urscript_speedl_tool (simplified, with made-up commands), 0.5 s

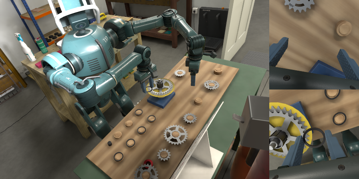R -35 620 722, 1 100 1, -74 1 -68, 42. L 215 652 796, 0 100 -1, -35 0 -94, 98. Base. Camera 774, -11 65 75, 99 17 0

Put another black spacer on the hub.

right: speedl(in_tool([0.003, -0.152, -0.022, 0.00, 0.00, 0.00]), a=5)
right: rq_move(172)
left: speedl(in_tool([0.156, -0.102, 0.088, 0.01, -0.01, 0.38]), a=5)
left: rq_move(27)
set_base([0.000, 0.000, 0.000])
